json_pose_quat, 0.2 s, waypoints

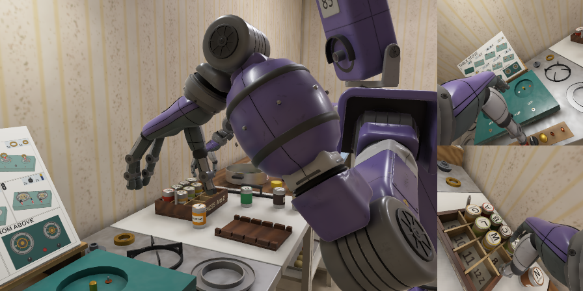R 647 -292 953, 0 0 -100, 94 35 0, 37, tips 15 11 124, 15 82 125, 7 43 74, -10 40 66. L 369 442 1146, 0 0 -100, -100 0 0, 96, tips 15 12 123, 21 -106 124, 4 -106 125, -13 -107 122. Base. Camera 124 882 1292, 36 -92 -17, -93 -36 -1
{"right": {"position": [0.647, -0.292, 0.953], "rotation": [0.000, 0.569, 0.822, 0.001], "gripper": 0.037, "thumb": [0.015, 0.011, 0.124], "index": [0.015, 0.082, 0.125], "middle": [0.007, 0.043, 0.074], "ring": [-0.010, 0.040, 0.066]}, "left": {"position": [0.369, 0.442, 1.146], "rotation": [0.001, -0.707, 0.707, -0.001], "gripper": 0.096, "thumb": [0.015, 0.012, 0.123], "index": [0.021, -0.106, 0.124], "middle": [0.004, -0.106, 0.125], "ring": [-0.013, -0.107, 0.122]}, "base": [0.000, 0.000, 0.000]}

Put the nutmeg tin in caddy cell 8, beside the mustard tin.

{"right": {"position": [0.655, -0.328, 0.955], "rotation": [0.000, 0.632, 0.775, 0.002], "index": [0.015, 0.083, 0.125]}, "left": {"position": [0.369, 0.443, 1.147], "rotation": [0.000, -0.707, 0.707, 0.000]}}
